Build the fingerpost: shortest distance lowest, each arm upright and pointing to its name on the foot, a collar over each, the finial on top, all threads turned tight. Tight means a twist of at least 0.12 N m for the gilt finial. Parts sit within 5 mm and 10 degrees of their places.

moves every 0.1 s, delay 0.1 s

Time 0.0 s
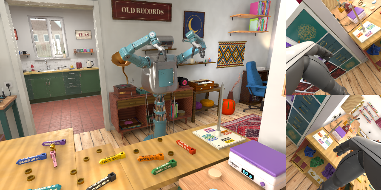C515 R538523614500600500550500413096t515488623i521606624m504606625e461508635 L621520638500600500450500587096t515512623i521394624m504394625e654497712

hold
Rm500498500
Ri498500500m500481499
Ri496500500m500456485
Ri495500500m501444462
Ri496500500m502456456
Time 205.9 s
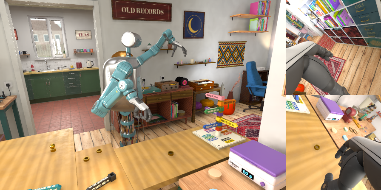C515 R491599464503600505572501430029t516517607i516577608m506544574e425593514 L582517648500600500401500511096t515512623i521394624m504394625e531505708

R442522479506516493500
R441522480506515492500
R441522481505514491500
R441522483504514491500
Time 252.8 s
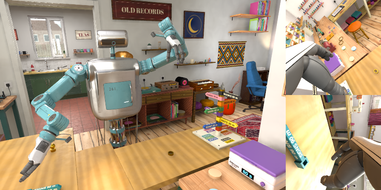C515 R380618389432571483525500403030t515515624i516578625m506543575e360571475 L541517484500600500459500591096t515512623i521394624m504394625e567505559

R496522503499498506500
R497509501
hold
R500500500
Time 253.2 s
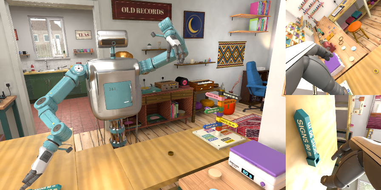C515 R379624390428567481526500404030t515515624i516578625m506543575e361574476 L541517484500600500459500591096t515512623i521394624m504394625e567505559

hold
R501501500t500503500i500498500
R502507497m500500499
R503515494499499500500t500508499i500493499m500500498
R502523495t500504500i500496500m500500499
R501526498t500504500i500496500
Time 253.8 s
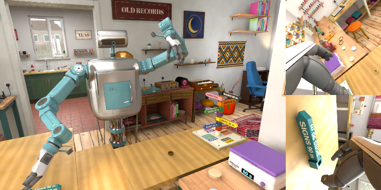C515 R380628388429567480527499404024t515520624i516574625m506543573e364576476 L541517484500600500459500591096t515512623i521394624m504394625e567505559

R500521499t500502501i500497501m500500501
R501513500t500503500i500496500
R500506500t500504500i500496500
Rt500505500i500495500
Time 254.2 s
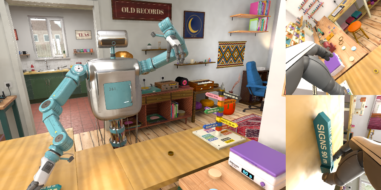C515 R380636388429567480527499404019t515523624i516570625m506543574e367578476 L541517484500600500459500591096t515512623i521394624m504394625e567505559

hold
Rt500504500i500495500
Rt500504500i500495500
Rt500502499i500497499
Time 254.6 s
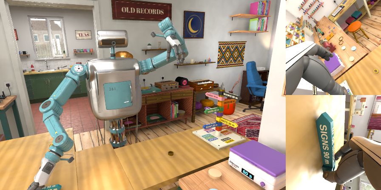C515 R380636388429567480527499404012t515527625i516566626m506543574e367578476 L541517484500600500459500591096t515512623i521394624m504394625e567505559

R500498500t501509497i501491497m500500498
R500491500t501516495i502485495m500500497
R501482500t501518495i502483495
R502469501500498500500m500500497
R506459505500495500500m500500497e478483499
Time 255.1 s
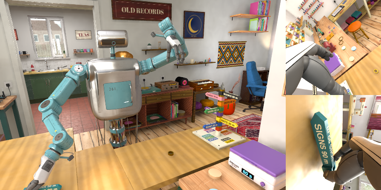C515 R380630388429567479527499404010t515529624i516564625m506543571e364576476 L541517484500600500459500591096t515512623i521394624m504394625e567505559

R517455513501486500500i503483494m500500497
R528456520501477500500m500500497
R534461525501472500500
R537466526501470499500m500500497
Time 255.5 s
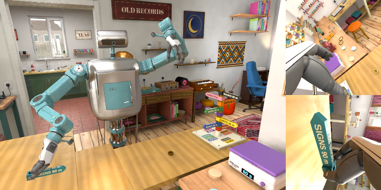C515 R389612394436567463550500414010t515529624i516564625m506544568e350567478 L541517484500600500459500591096t515512623i521394624m504394625e567505559

R538469526501469499500
R539470525501469499500m500500497
R540469524501469499500
R541468523501470499500
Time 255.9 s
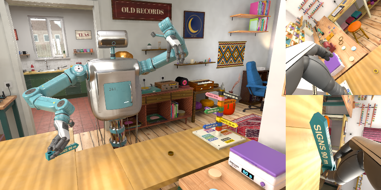C515 R406598405459568439583500444010t515529624i516564625m506544565e341559482 L541517484500600500459500591096t515512623i521394624m504394625e567505559

R542467522501469499500t502517495m500501498
R544467521501469500500
R545467520501469500500
R546467520501469499500e508487488
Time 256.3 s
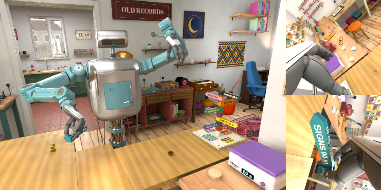C515 R424585415489569428599501486011t515529624i516564625m506545563e341553480 L541517484500600500459500591096t515512623i521394624m504394625e567505559

R547468521501469499500
R548469522501469499500
R549470522501469500500
R549470522501469500500
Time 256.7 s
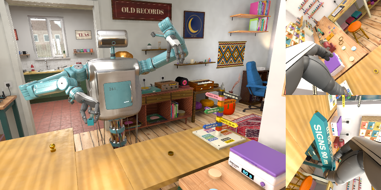C515 R445571425522570432595500530011t515529624i516564625m506545562e349549472 L541517484500600500459500591096t515512623i521394624m504394625e567505559

R549470522501469500500
R549469521501469500500
R549468520501469500500
R549467519501470500500
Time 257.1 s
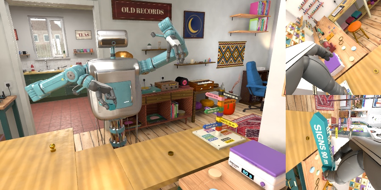C515 R467558436549571449572500569011t515529624i516564625m506545562e369548462 L541517484500600500459500591096t515512623i521394624m504394625e567505559

R549466518501470500500
R548465517500470500500
R545467515500472500500
R540471513500475501500
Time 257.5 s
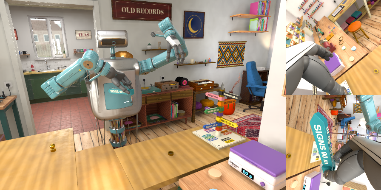C515 R487543445566571476535500594011t515529624i516564625m506545562e398539458 L541517484500600500459500591096t515512623i521394624m504394625e567505559

R530479510500482501500
R519487506500489500500
R508495502
hold
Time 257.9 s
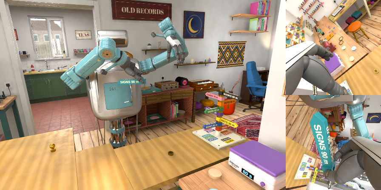C515 R499535450569572493511499599011t515529624i516564625m506545562e413531461 L542517485500600500459500591096t515512623i521394624m504394625e567505559

hold
hold
hold
hold
R500500499
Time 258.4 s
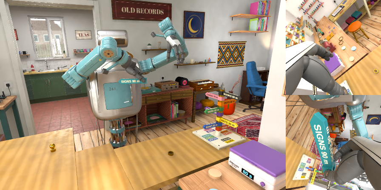C515 R499536450569572493511499599011t515529624i516564625m506545562e413531461 L541517484500600500459500591096t515512623i521394624m504394625e567505559

R500500498
Rt503518495i502484495
hold
hold
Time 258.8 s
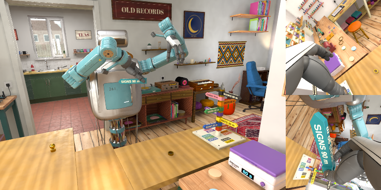C515 R499536450569572492511499599011t516529624i516564625m506545562e413531461 L541517484500600500459500591096t515512623i521394624m504394625e567505559

B502502504
B507509513
B515519527
B522529541
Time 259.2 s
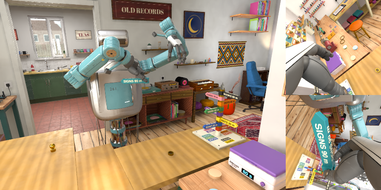C515 R507535451570572495507499600011t516529624i516564625m506545562e423531459 L548516487501600500456500590096t515512623i521394624m504394625e572505563

B528538552
B533544561
B535548567
B536550570
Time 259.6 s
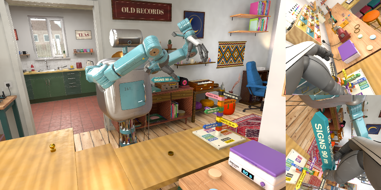C515 R552536461569572508489499599011t516529624i516564625m506545562e466531453 L585517504500600500440500580096t515512623i521394624m504394625e594505583

B536550570
B535548567
B532543561
B527537552
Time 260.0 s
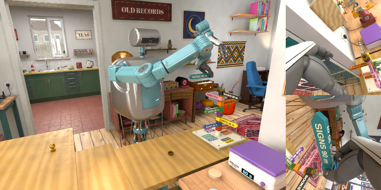C515 R598536481566572522469499595011t516529624i516564625m506545562e515531456 L622517531500600500425500566096t515512623i521394624m504394625e614505609

B521529541
B515520528
B508509514
hold
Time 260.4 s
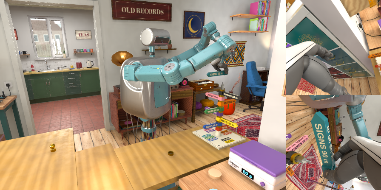C515 R617536494563572528460500592011t516529624i516564625m506545562e537531461 L637517546500600500419500559096t515512623i521394624m504394625e621505623

hold
hold
hold
hold
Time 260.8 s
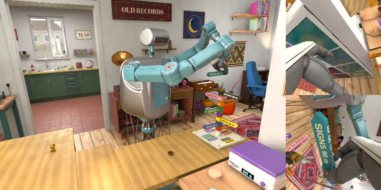C515 R616535493564572528460499592011t516529624i516564625m506545562e536531460 L635517545500600500419500559096t515512623i521394624m504394625e620505622

hold
hold
hold
hold
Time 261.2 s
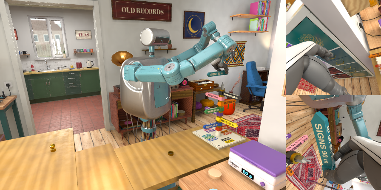C515 R616535493564572528460499592011t516529624i516564625m506545562e536531460 L636517545500600500419500559096t515512623i521394624m504394625e620505622

R499506500500499501500
R497513499
R497519499500499501500
R498521499
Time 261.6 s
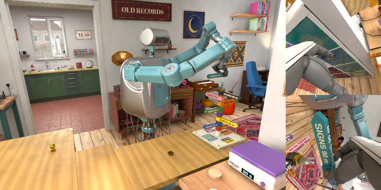C515 R615540493562573529459499591011t516529624i516564625m506545562e536534459 L636517545500600500419500559096t515512623i521394624m504394625e621505622

R500522500
R500520500
R500518500
R500517500
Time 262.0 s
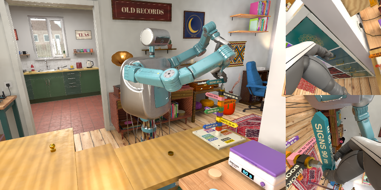C515 R615549493562573529459499591011t516529624i516564625m506545562e534540458 L636517545500600500419500559096t515512623i521394624m504394625e621505622

R500517500
R500516500t501513496i501487496
R500514500t500504499i500496499
R500511500t500499500i500501500
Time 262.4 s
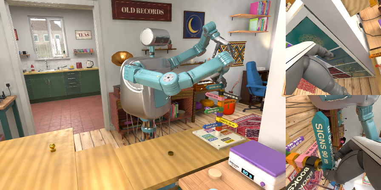C515 R615556493562573529459499591011t516529624i516565625m506545562e533544458 L636517545500600500419500559096t515512623i521394624m504394625e621505622

Rt500499500i501501500
Rt500498500i500502500
Rt500498500i500502500
Rt500496500i500504500
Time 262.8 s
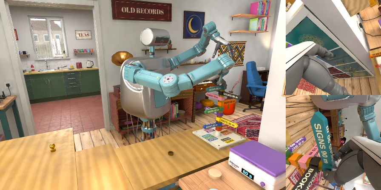C515 R615557493562573529459499591015t516526624i516567625m506545562e533545458 L636517545500600500419500559096t515512623i521394624m504394625e621505622

Rt500497500i500503500
Rm500499505
Rm500499506
Rt499496501i499505501
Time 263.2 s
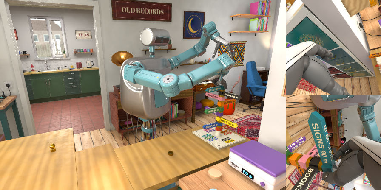C515 R615557493562573529459499591018t516524624i516570626m506544566e533545458 L636517545500600500419500559096t515512623i521394624m504394625e621505622

Rt499485502i499517502m500500505
Rt499473501i499528500m500500505
Rt500470498i500529497m500500505
Rt500477497i500520496m500500504
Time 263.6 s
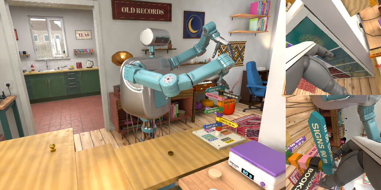C515 R615557493562573529459499591055t515500626i515596626m506543572e533545458 L636517545500600500419500559096t515512623i521394624m504394625e621505622

hold
hold
hold
R494496497t500506501i500497501
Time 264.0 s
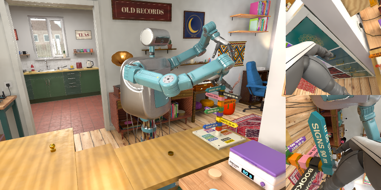C515 R615557493562573529459499591072t515488623i515606624m506543574e533545458 L636517545500600500419500559096t515512623i521394624m504394625e621505622

R486492495t500512501i500492502e488498490
R475487491500501501500t500515500i500489501e480497484
R466486488499503503500t500513496i500487500e473497480
R457495486498508508500t500511490i500488494
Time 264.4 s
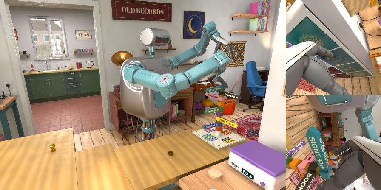C515 R606552489562574527461499592051t515503624i515594625m506543574e525544451 L636517545500600500419500559096t515512623i521394624m504394625e621505622

R452509485496514514500t501512484i500487487
R451520486496518518500t501509486i501488483
R454527487497520520500i501494489
R458533486499521520500t500503496i501497494
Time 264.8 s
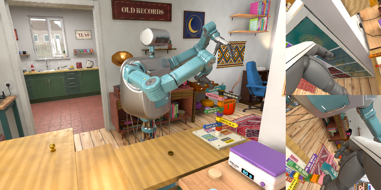C515 R585560481547588508485499599030t516515608i516578609m506543574e507547442 L636517545500600500419500559096t515512623i521394624m504394625e621505622

R462536484500521520500t500502499i500500501
R466539482502521521500t500505499i501495499m500500498e466504494
R469542481503522521500t500501500i500500499m500500499
R472545479505522519500t500499500i500500498m500500501
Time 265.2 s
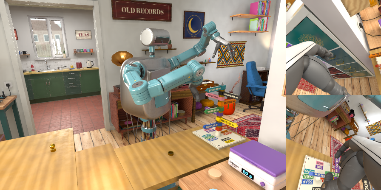C515 R569577473519598497518499598025t516519606i517575608m506543573e492549438 L636517545500600500419500559096t515512623i521394624m504394625e621505622

R474548477506522518500m500500501
R475549475508522518500
R475549475509521518500
R474549475510521517500
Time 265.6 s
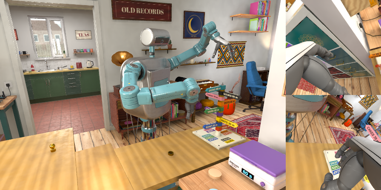C515 R557598462492600506549499587029t517517607i516577607m506543574e482555439 L636517545500600500419500559096t515512623i521394624m504394625e621505622

R473548475511522516500
R471548474512522515500e486509504
R470546474514521513500
R472543476514519511500
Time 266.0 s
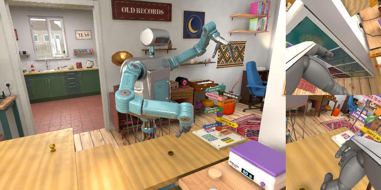C515 R545618452475592529574499567029t517517607i516577607m506543574e476560441 L636517545500600500419500559096t515512623i521394624m504394625e621505622

R474538480512517509500
R481527485508512506500
R489517491505507504500
R496508496503503502500
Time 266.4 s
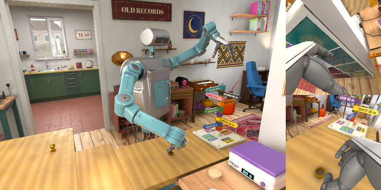C515 R537630445472584546586500552029t517517607i516577607m506543574e476565443 L636517545500600500419500559096t515512623i521394624m504394625e621505622

hold
hold
R500500500499500500500
hold
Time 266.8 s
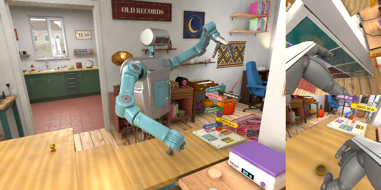C515 R536631445472584547586500551029t517517607i516577607m506543574e476565443 L636517545500600500419500559096t515512623i521394624m504394625e621505622

hold
R498503504t500501500i500498501
R496507508t500502500i500498500
R493512513t500501500
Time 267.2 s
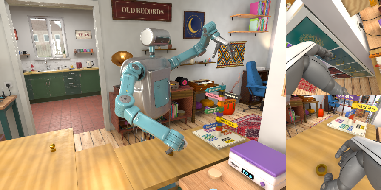C515 R536632447472584547586500551027t516517607i516576608m506543574e475566443 L636517545500600500419500559096t515512623i521394624m504394625e621505622

R493516515
R494517513
R496516508t500503500i500498501
R498512504t500505500i500495501
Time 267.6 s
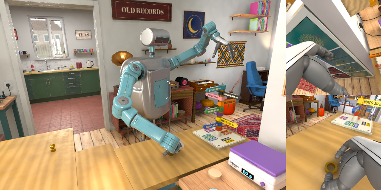C515 R533639451472584547586500551026t516518607i516575607m506543574e472568444 L636517545500600500419500559096t515512623i521394624m504394625e621505622

R499507502
R500503501i501495500
Ri501494500
hold
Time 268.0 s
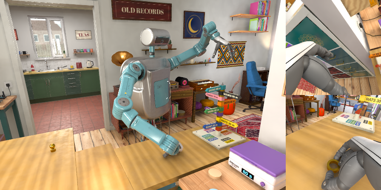C515 R533641452472584547586500551019t517523607i517569608m506543574e472569445 L636517545500600500419500559096t515512623i521394624m504394625e621505622

Rt500496500i501495500
Ri501494500
Rt500501500i500498499
Rt500506499i500497498m500500498
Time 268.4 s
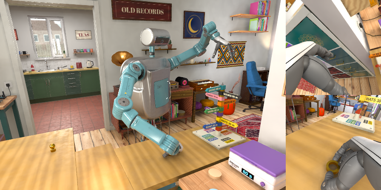C515 R533641452472584547586500551018t517520606i518563608m506543574e472569445 L636517545500600500419500559096t515512623i521394624m504394625e621505622

Rt500509498i500496497m500500497
R500496500t500506498m500500497
R500489500t500502499i501496498m500500497
R502476500t500500499i501496498m500500497
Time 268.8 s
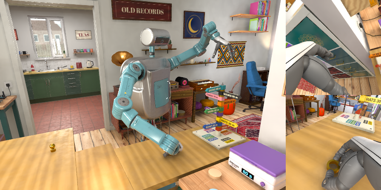C515 R532639452472584547586500551015t517525607i517565608m506544571e471568445 L636517545500600500419500559096t515512623i521394624m504394625e621505622

R505462500t499500499m500500497e491480493
R512453500m500500497
R523449501500501500500m500500497
R533450502501502500500t500502499i501496498m500500497
